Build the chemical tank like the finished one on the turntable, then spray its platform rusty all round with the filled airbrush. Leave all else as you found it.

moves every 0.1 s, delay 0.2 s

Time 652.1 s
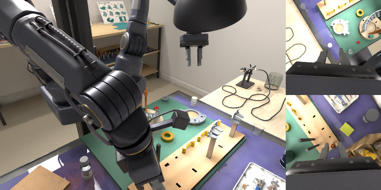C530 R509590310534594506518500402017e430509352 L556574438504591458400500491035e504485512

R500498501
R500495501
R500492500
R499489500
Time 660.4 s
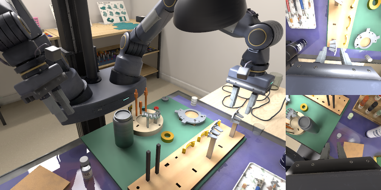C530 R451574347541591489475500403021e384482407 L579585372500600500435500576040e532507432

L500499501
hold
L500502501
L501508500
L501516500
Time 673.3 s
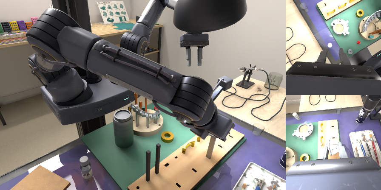C530 R553588350551574543565500424027e453522352 L557574438504591458400500490035e527510536

hold
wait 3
R498499499
hold
hold
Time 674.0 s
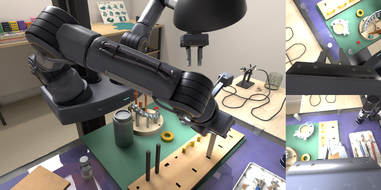C530 R553587350551574544565500424027e453522353 L557574438504591458400500490035e527510536

hold
R497491501
R492484502500498500500
R476477505500493500500
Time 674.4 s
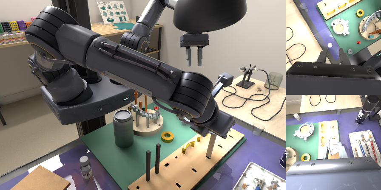C530 R553586350551574544565500424027e453521353 L557574438504591458400500490035e527510536

R457477508500487500500
R442476512500483500500
R435478516500480500500
R434479522500477500500
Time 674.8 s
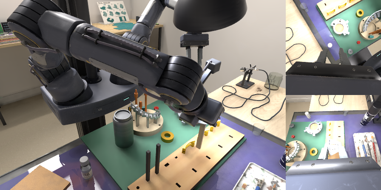C530 R538577353544575550576500435027e442514352 L557574438504591458400500490035e527510536

R434478527500475500500
R440476533501475501500
R443472539501475501500
R450469545500474500500
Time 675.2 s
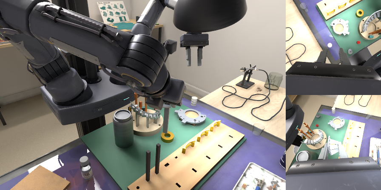C530 R513568363526574562593499462027e427505354 L556574438504591458400500490035e527510536

R457469551500474500500
R466480554500475501500
R472493555500477501500
R481513543500482500500
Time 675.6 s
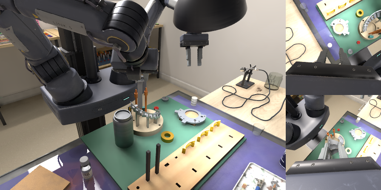C530 R495557382503575566600500496027e419497362 L556574438504591458400500490035e527510536

R489529528501489500500
R495537513501495500500
R498538505
R499537501
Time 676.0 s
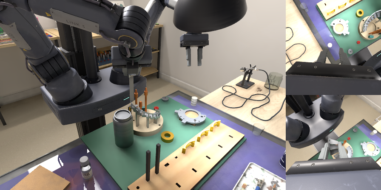C530 R490566395491574566599500514027e421497361 L557574438504591458400500490035e527510536

R499535500
R499530500
R499523500
R499514500
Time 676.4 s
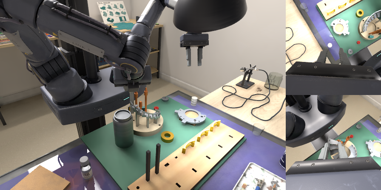C530 R490581395491574566599500514027e425502357 L557574438504591458400500490035e527510536

R499507500
R499502500
hold
hold
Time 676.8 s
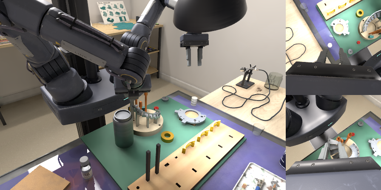C530 R490585395491574566599500514027e427504355 L556574438504591458400500490035e527510536

R499500500
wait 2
R499501501
R499502501
R499503501
R499504500
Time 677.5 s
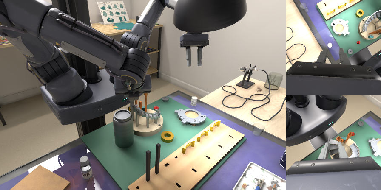C530 R490586395491574566599500514027e427504355 L556574438504591458400500490035e527510536

R498507500
R498510500
R499511500
R499510500
